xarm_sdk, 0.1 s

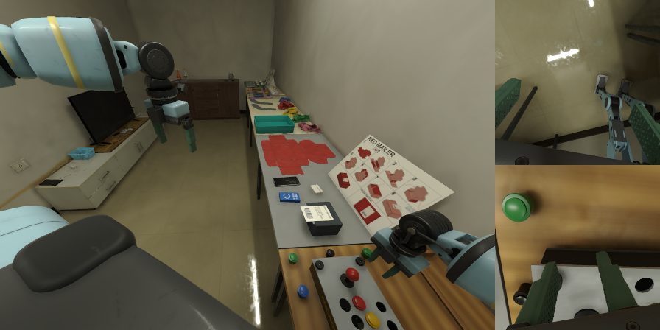R 516 -224 91, -4 4 -100, -68 -73 0, 38. L 419 425 412, 0 0 -100, 0 -100 0, 110. Base. Camera 126 40 650, 72 37 -59, 45 -89 0
right.set_servo_cartesian([516.4, -224.1, 90.5, -179.9, 3.2, -43.1])
right.set_gripper_position(295)
left.set_servo_cartesian([419.4, 424.6, 411.8, -179.8, -0.3, 0.1])
left.set_gripper_position(850)
base.move(0.0, 0.0, 0.0)

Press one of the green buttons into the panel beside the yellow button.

right.set_servo_cartesian([565.6, -228.4, 87.2, -179.6, 1.9, -42.6])
right.set_gripper_position(334)
left.set_servo_cartesian([419.6, 424.6, 411.2, -179.9, -0.2, 0.1])
base.move(-0.2, 0.0, 0.0)
